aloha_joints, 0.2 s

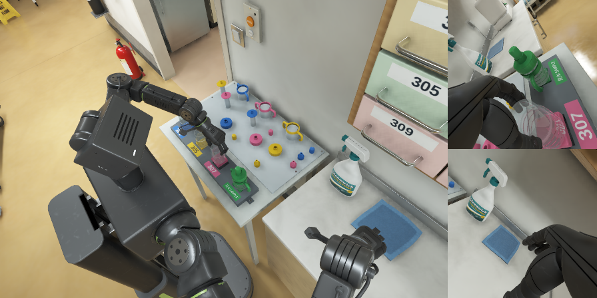R joints -66 76 93 125 87 -81 21, 376 -426 314, 0 0 -100, 100 0 0, 81, tips 13 -10 103, 18 89 104, 3 90 105, -11 90 102, -24 88 86. L joints 76 72 -94 133 83 -44 -14, 364 158 115, 0 0 -100, -31 95 0, 42, tips 12 -8 104, 20 -63 105, 6 -63 105, -9 -36 47, -18 -35 43. Torso joints 768. Base. Camera 101 -452 1009, 26 54 -80, 79 -60 -15
[1.324, 1.264, -1.647, 2.324, 1.441, -0.765, -0.237, 0.52, 0.012, -0.008, 0.104, 0.020, -0.063, 0.105, 0.006, -0.063, 0.105, -0.009, -0.036, 0.047, -0.018, -0.035, 0.043, -1.145, 1.320, 1.619, 2.186, 1.520, -1.405, 0.370, 1.00, 0.013, -0.010, 0.103, 0.018, 0.089, 0.104, 0.003, 0.090, 0.105, -0.011, 0.090, 0.102, -0.024, 0.088, 0.086, 0.768, 0.000, 0.000, 0.000]

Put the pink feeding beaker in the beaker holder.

[1.285, 1.246, -1.665, 2.301, 1.397, -0.726, -0.227, 0.34, 0.014, -0.026, 0.102, 0.019, -0.053, 0.103, 0.006, -0.054, 0.103, -0.009, -0.036, 0.046, -0.018, -0.035, 0.043, -1.145, 1.320, 1.619, 2.186, 1.520, -1.405, 0.370, 1.00, 0.013, -0.010, 0.103, 0.018, 0.089, 0.104, 0.003, 0.090, 0.105, -0.011, 0.090, 0.102, -0.024, 0.088, 0.086, 0.768, 0.000, 0.000, 0.000]
